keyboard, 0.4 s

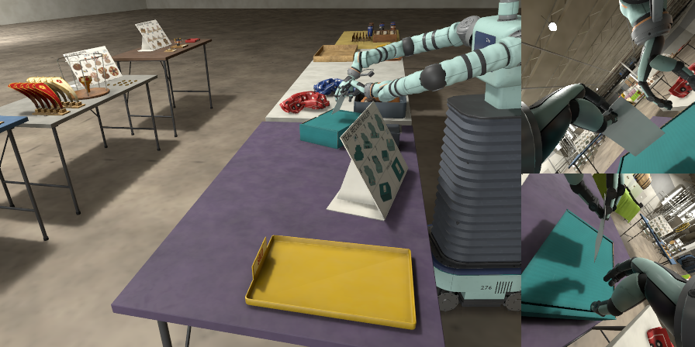R 368 557 1933, 1 100 0, -93 1 -37, 41, tips 13 12 105, 18 66 105, 4 66 105. L 343 498 1821, -62 64 46, 51 77 -39, 0, tips 13 -37 102, 18 -43 105, 4 -44 105. Base. Camera 698, -3 43 90, 100 6 0

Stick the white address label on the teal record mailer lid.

R> a4 f8 w8 x1 L> a32 r1 w21 e3
